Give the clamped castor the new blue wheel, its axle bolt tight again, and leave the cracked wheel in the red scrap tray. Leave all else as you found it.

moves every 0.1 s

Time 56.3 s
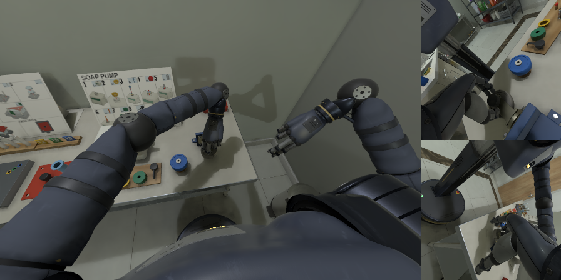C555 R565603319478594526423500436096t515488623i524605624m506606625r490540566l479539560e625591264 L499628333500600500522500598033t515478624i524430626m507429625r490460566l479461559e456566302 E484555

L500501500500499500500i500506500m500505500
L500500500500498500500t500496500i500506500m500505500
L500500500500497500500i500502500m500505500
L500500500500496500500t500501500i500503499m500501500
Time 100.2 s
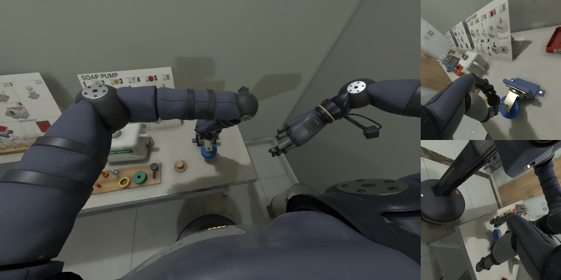C555 R565603318478594527424500436096t515492624i524602625m506602626r490540566l478539560e631524265 L499611333500600500594500465024t516473624i524434625m507435626r490457556l478459551e447550304 E484555

hold
hold
hold
L499503499
L499507498
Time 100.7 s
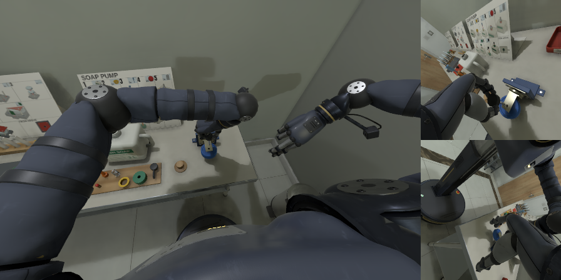C555 R565603318478594527423501436096t515492624i524602625m506602626r490540566l478539560e631524265 L499612333500600500594500465024t516473624i524434625m507435626r490457556l478459551e447550304 E484555

L499510498
L499511498
L499510499e500511500
L500508499e498515499
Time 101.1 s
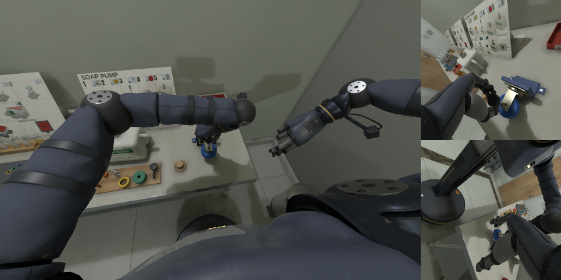C555 R565603318478594527423501436096t515492624i524602625m506602626r490540566l478539560e631523265 L499616332500600500594500465024t516473624i524434625m507435626r490457556l478459551e447553304 E484555

L500506500e499511499
L500504500e502503500
L500504499
R500499500 L500503500
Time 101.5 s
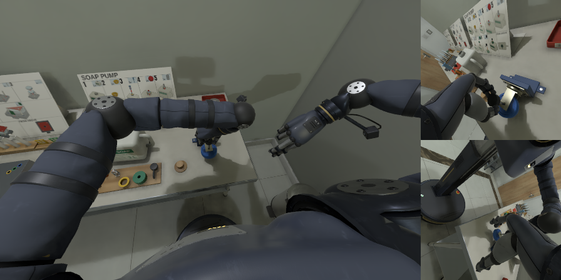C555 R565603318478594527423501436096t515492624i524602625m506602626r490540566l478539560e631524265 L499618332500600500594500465024t516473624i524434625m507435626r490457556l478459551e447556304 E484555

L499503500
L499504500e499509499
hold
hold
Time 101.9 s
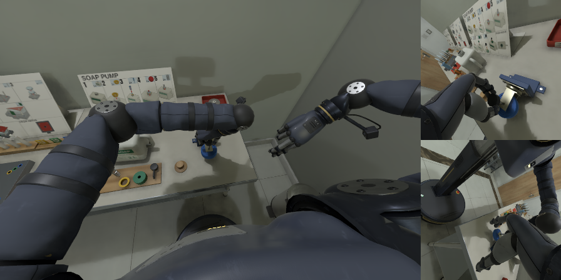C555 R565603318478594527423501436096t515492624i524602625m506602626r490540566l478539560e631524265 L499620332500600500594500465024t516473624i524434625m507435626r490457556l478459551e447559304 E484555

hold
hold
L500504500
L500509500
L501513500e501514498
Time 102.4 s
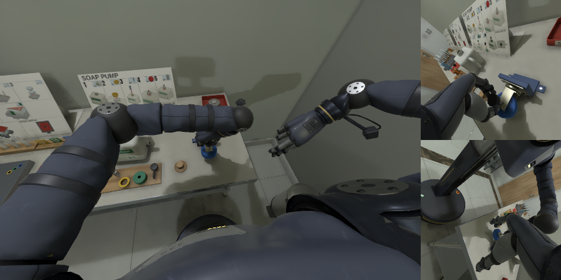C555 R565603318478594527423501436096t515492624i524602625m506602626r490540566l478539560e631524265 L499622332500600500594500465024t516473624i524434625m507435626r490457556l478459551e447560304 E484555

L501514500e500520497
L500515500
L499513500500502500500
L500508499500514500500e491510498
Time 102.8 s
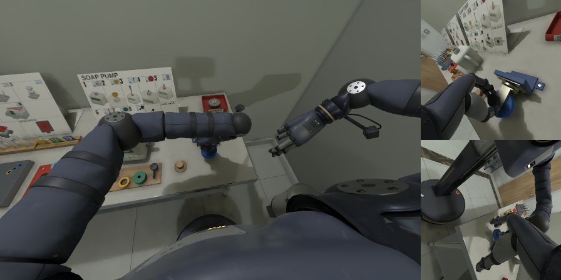C555 R565603318478594527423501436096t515492624i524602625m506602626r490540566l478539560e631524265 L499628332500600500593500464024t516473624i524434625m507435626r490457556l478459551e447566302 E484555

L500503499500528500500e481510498
L500502500500541500500e468516495
L500502500500551500500e458520491
L500501500500555500500
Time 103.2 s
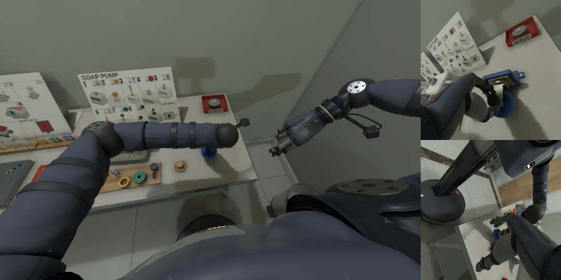C555 R565603319478594527423501436096t515492624i524602625m506602626r490540566l478539560e631524265 L499628333500600500551500414024t516473624i524434626m506435626r490457556l478459551e435572301 E484555

L500501500500556500500e451497490
L500501500499556500500
L500501500499555499500
L500502500500555499500e462480489
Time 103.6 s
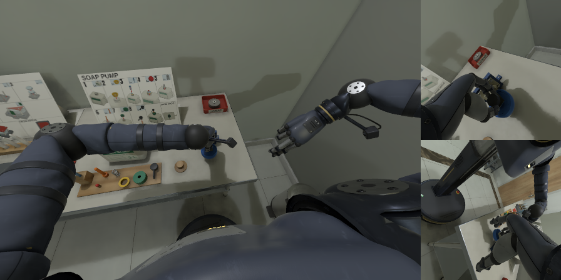C555 R565603319478594527423501436096t515492624i524602625m506602626r490540566l478539560e631524265 L499628333499600500481499402024t516473624i524434625m506435626r490457556l478459551e415569296 E484555

L500502499500553499500
L500501499499546499500
L500502499499538499500
L500502499500534499500
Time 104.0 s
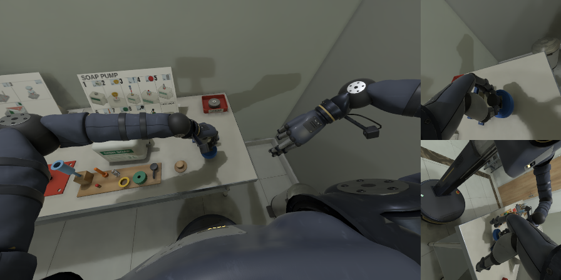C555 R565603318478594527423501436096t515492624i524602625m506602626r490540566l478539560e631524265 L499628333499600500423499436024t516473624i524434625m506435625r490457556l478459551e406559294 E484555

L500501499500532500500
L500501500499531500500
L500501500499531500500
L500501499500531500500e506530499
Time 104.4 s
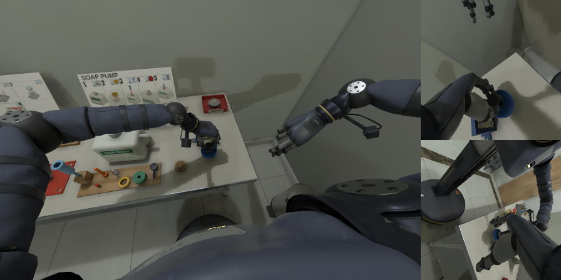C555 R565603319478594527423501436096t515492624i524602625m506602626r490540566l478539560e631524265 L499628333499600500403499478024t516473624i524434625m506435626r490457556l478459551e408558295 E484555

L500501499500537500500e515546499
L500501499499544500500e527541503
L499501499499550500500
L500501499499553500500
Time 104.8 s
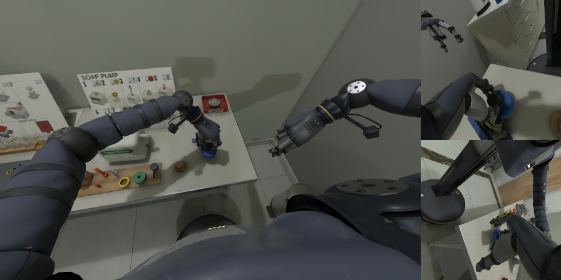C555 R565603318478594527423501436096t515492624i524602625m506602626r490540566l478539560e631524265 L499628333500600501413500549024t515473624i524434625m506435626r490457556l478459551e418573296 E484555

L500501500499555500500
L499501500499556501500
L499501499500556501500e560486511
L499501500500555501500
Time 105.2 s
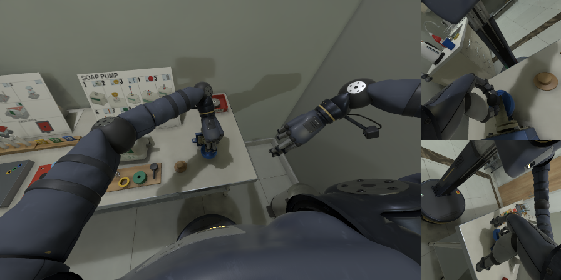C555 R565603318478594527423501436096t515492624i524602625m506602626r490540566l478539560e631524265 L499628333501600500477500597024t515473624i524434625m506435626r490457556l478459551e442570302 E484555

L499501500500547501500
L499501500500535501500
L499501500501521501500
L499501500501509501500
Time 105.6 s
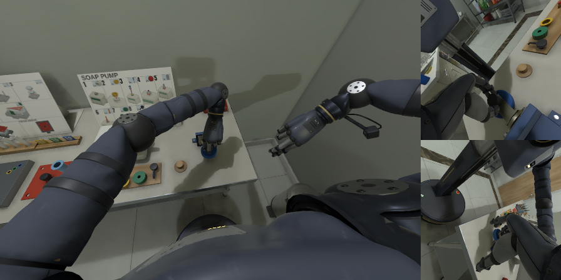C555 R565603319478594527423501436096t515492624i524602625m506602626r490540566l478539560e631524265 L499628333501600500521500598024t516473624i524434625m506435626r490457556l478459551e455567302 E484555

hold
hold
L499501500500499501500t501488497i499507498m500505498
L499501500500498501500t500497499i500502499m500501499
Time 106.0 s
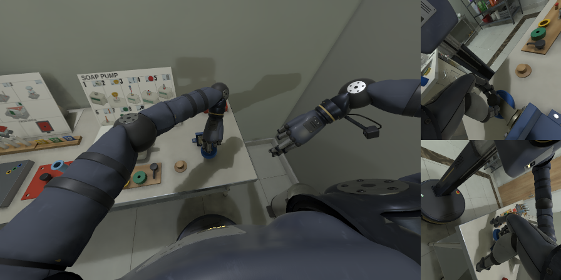C555 R565603319478594527423501436096t515492624i524602625m506602626r490540566l478539560e631524265 L499628333500600499522501598024t516474624i524435625m506435625r490457556l478459551e456567302 E484555

L499501500500496501500t500501500i500499500m500499500
L499501501501493500500t500502500i500497500m500497500
L499501501501483500500t500503500i500496500m500496500e486499501
L499500500500471500500t500504500i500495500m500495500
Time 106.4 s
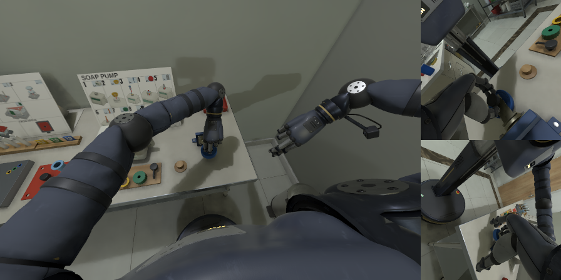C555 R565603319478594527423501436096t515492624i524602625m506602626r490540566l478539560e631524265 L499629333500600500503500600031t515477624i525431625m506431625r490457556l478459551e453567302 E484555

L499500500500459500500t500505500i499495500m500494500r500502504l501502503
L499500500500450500500t500502500r500501504l500502505
L499499500500446500500m500498500r500502507l500501504e443511492
L499499500500446500500l500500502
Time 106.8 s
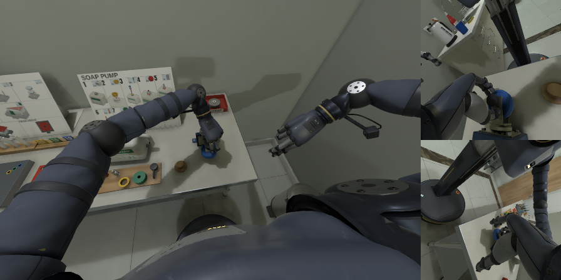C555 R565603318478594527423500436096t515492624i524602625m506602626r490540566l478539560e631524265 L499629333499600500435499576038t515480624i524427625m506427625r490459562l478460555e434571300 E484555

L499499500500446499500r500501505l500500502e443505485
L500500500501446499500r500500502
L500499499501450499500r500500502l500500502
L500499499500455499500
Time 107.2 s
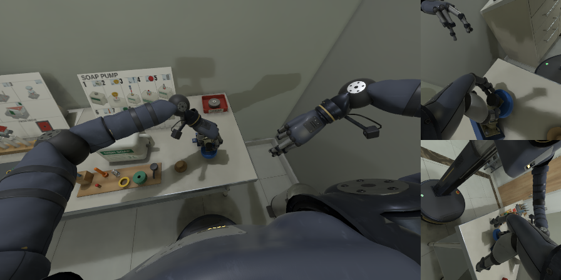C555 R565603318478594527423500436096t515492624i524602625m506602626r490540566l478539560e631524265 L499629333499600500402499517038t515480624i524427625m506427625r490460565l478461557e413572294 E484555

L500499500500458499500l501500502
L501500499501462500500
L501500499501464500500e491496496
L500500499500463500500
